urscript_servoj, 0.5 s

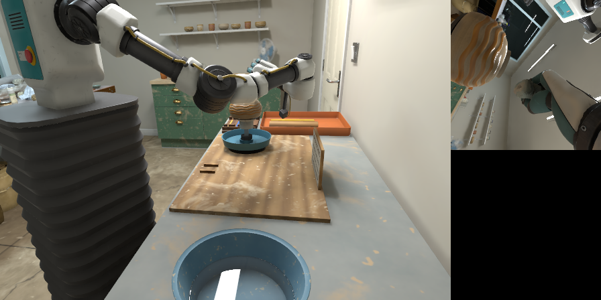R joints 30 46 63 142 -94 -157, 525 -327 289, 75 66 4, -64 72 28, 0, tips 16 47 121, 23 58 125, 4 57 125, -12 53 121, -27 55 109. Torso joints 449. Base. Camera -405 -890 412, 73 58 -36, 60 -80 -5
servoj([0.5304, 0.8022, 1.0967, 2.4724, -1.6473, -2.7434])
rq_move(255)
set_thumb([0.016, 0.047, 0.121])
set_index([0.023, 0.058, 0.125])
set_middle([0.004, 0.057, 0.125])
set_ring([-0.012, 0.053, 0.121])
set_little([-0.027, 0.055, 0.109])
set_torso([0.449])
set_base([0.000, 0.000, 0.0000])

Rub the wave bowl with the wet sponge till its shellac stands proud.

servoj([0.5553, 0.7807, 1.1128, 2.3982, -1.6390, -2.6823])
set_thumb([0.018, 0.066, 0.111])
set_index([0.020, 0.041, 0.118])
set_middle([0.005, 0.049, 0.121])
set_ring([-0.012, 0.052, 0.121])
set_base([0.000, 0.000, 0.0004])
